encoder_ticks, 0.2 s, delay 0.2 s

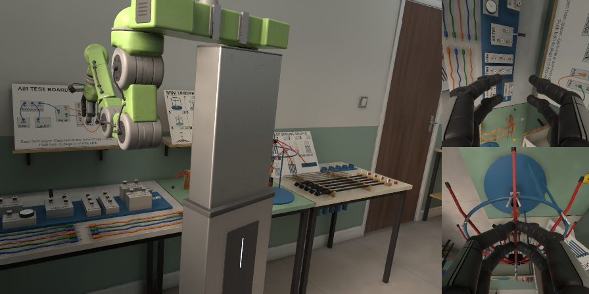R joints 55 11 30 86 106 136 80, 302 -668 289, -13 -46 -88, 96 -27 0, 0, tips 18 -7 146, 18 8 146, -18 7 146, -18 -7 146. L joints -10 -7 84 60 116 153 -65, 554 113 420, 37 -7 -93, 91 -16 37, 40, tips 18 28 147, 18 -28 146, -18 -28 147, -18 28 146. Torso joints 759. Base. Camera -749 704 639, 68 -70 -22, -70 -71 7
2669,2172,2392,3023,3255,3595,2955,0,18,-7,146,18,8,146,-18,7,146,-18,-7,146,1936,1965,3008,2728,3363,3792,1311,40,18,28,147,18,-28,146,-18,-28,147,-18,28,146,759,0,0,2048

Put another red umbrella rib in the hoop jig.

2668,2164,2386,3034,3271,3581,2962,0,18,6,139,18,-11,136,-18,-12,136,-18,11,137,1935,1966,3007,2728,3363,3792,1311,40,18,28,147,18,-28,146,-18,-28,147,-18,28,146,759,0,0,2048
